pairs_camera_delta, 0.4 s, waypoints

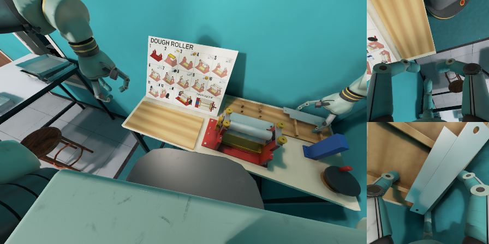R 638 -17 598, 1 54 84, 41 -77 49, 129, tips 0 -72 147, 63 36 147, -63 36 147. L -257 -107 456, 1 56 83, -13 82 -56, 35, tips 0 26 133, 22 -13 132, -22 -13 133. Base. Camera 514, 0 -57 -82

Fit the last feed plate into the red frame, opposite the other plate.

R: position x=+0 y=+0 z=+0 grip=-13 thumb thumb_x=+0 thumb_y=+5 thumb_z=+0 index index_x=-7 index_y=-3 index_z=+0 middle middle_x=+7 middle_y=-3 middle_z=+0 | L: position x=+0 y=+0 z=+0 rotation rx=+0.0 ry=+0.0 rz=+0.0 grip=+1 thumb thumb_x=+0 thumb_y=+0 thumb_z=+0 index index_x=+0 index_y=+0 index_z=+0 middle middle_x=+1 middle_y=+0 middle_z=+0 | base forward=+0 left=+0 turn_left=+0.0
